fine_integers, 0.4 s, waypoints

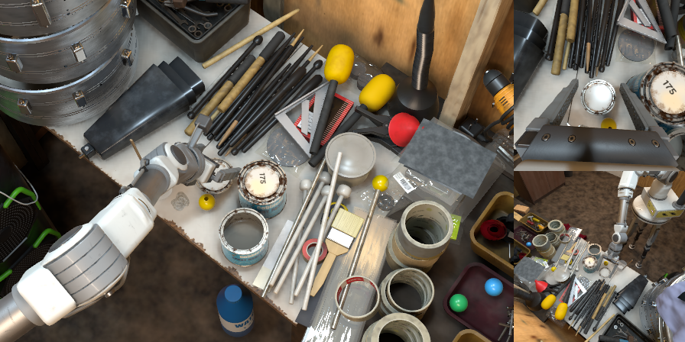R 505 490 44, 35 42 -84, 76 -65 0, 80. Camera 549 -250 1547, 2 43 -90, 100 -9 -2
50481,48980,4388,-25467,-11664,-7536,8000

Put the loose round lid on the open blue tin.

50620,48837,3686,-25461,-11642,-7566,8000
